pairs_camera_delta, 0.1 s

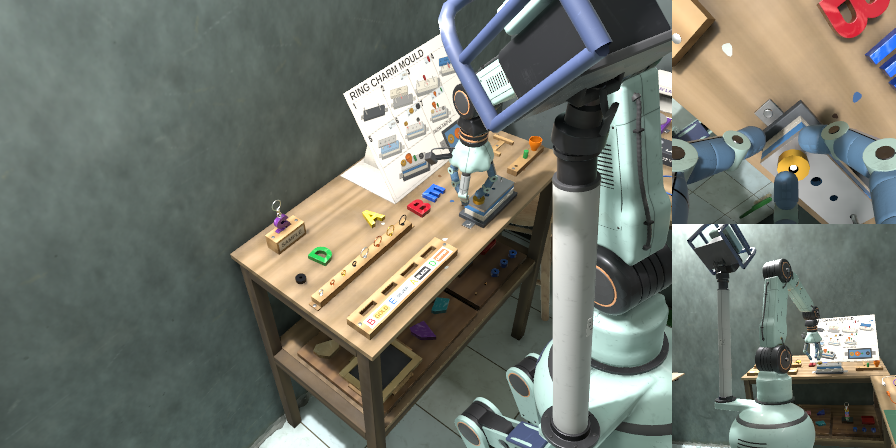R 303 -69 1274, 9 73 68, 42 -65 64, 30, tips 0 -23 146, 19 9 145, -20 14 146. Base. Camera 923, -9 -73 -68

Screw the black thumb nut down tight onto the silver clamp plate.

position x=-52 y=+16 z=-15 rotation rx=-0.2 ry=-0.1 rz=+0.0 grip=+2 thumb thumb_x=+0 thumb_y=-1 thumb_z=+1 index index_x=+2 index_y=+3 index_z=+1 middle middle_x=-1 middle_y=-1 middle_z=+0 | base forward=+0 left=+0 turn_left=+0.0
